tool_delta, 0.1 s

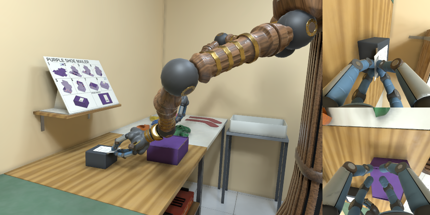R 77 302 1424, -25 97 -5, 42 7 -91, 30, tips 0 -25 179, 25 0 179, 0 25 179, -25 0 179. L -206 390 1109, -84 47 26, -53 -62 -58, 4, tips 0 12 178, 12 0 178, 0 -11 178, -13 1 179. Base. Camera 471, 1 16 99, 100 -3 0

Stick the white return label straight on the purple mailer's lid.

R500500500500500500500t500500500i500500500m500500500r500500500 L497503495500501500496t500493496i491500495m499509495r512498493 B500500500
